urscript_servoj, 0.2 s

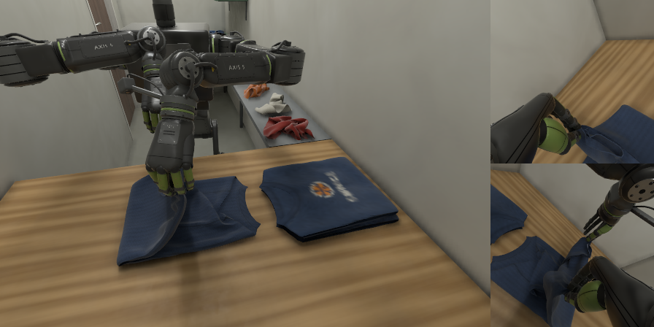R joints 99 15 -83 122 65 -100 92, 381 26 216, 1 -5 -100, 98 18 0, 0, tips 13 40 125, 16 56 125, 3 53 126, -13 48 122, -28 49 109. L joints 96 25 -86 84 68 -71 52, 601 54 215, -1 -4 -100, -98 19 0, 0, tips 15 -35 124, 21 -49 125, 7 -47 126, -13 -47 122, -28 -49 109. Torso joints 362. Base. Camera 951 164 547, -78 9 -62, 11 99 2
servoj([1.7227, 0.2581, -1.4424, 2.1252, 1.1388, -1.7453, 1.6092]) # right
rq_move(255) # right
set_thumb([0.013, 0.040, 0.125]) # right
set_index([0.016, 0.056, 0.125]) # right
set_middle([0.003, 0.053, 0.126]) # right
set_ring([-0.013, 0.048, 0.122]) # right
set_little([-0.028, 0.049, 0.109]) # right
servoj([1.6784, 0.4411, -1.5031, 1.4667, 1.1847, -1.2355, 0.9054]) # left
rq_move(255) # left
set_thumb([0.015, -0.035, 0.124]) # left
set_index([0.021, -0.049, 0.125]) # left
set_middle([0.007, -0.047, 0.126]) # left
set_ring([-0.013, -0.047, 0.122]) # left
set_little([-0.028, -0.049, 0.109]) # left
set_torso([0.362])
set_base([0.000, 0.000, 0.0000])

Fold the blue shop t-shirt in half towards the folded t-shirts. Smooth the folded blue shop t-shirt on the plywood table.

servoj([1.6933, 0.1812, -1.4924, 2.0882, 1.0844, -1.7400, 1.6298]) # right
set_thumb([0.020, 0.077, 0.105]) # right
set_index([0.020, 0.036, 0.117]) # right
set_middle([0.005, 0.042, 0.120]) # right
servoj([1.6340, 0.5102, -1.5047, 1.5171, 1.1656, -1.2010, 0.9090]) # left
set_thumb([0.019, -0.070, 0.107]) # left
set_index([0.019, -0.030, 0.116]) # left
set_middle([0.005, -0.037, 0.119]) # left
